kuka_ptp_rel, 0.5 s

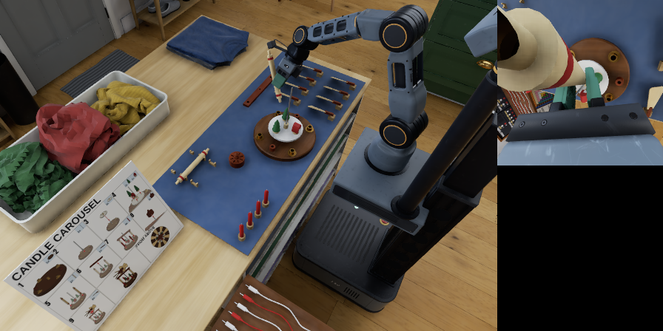R joints 11 15 110 36 48 -37, 519 -2 222, 28 39 -87, 11 -92 -38, 19. Torso joints 474. Base. Camera 66 910 1083, 32 -50 -81, -84 -54 0

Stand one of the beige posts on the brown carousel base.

PTP_REL {A1 7.99, A2 -1.23, A3 6.69, A4 11.33, A5 -1.72, A6 -36.83}
GRIP(0.0)
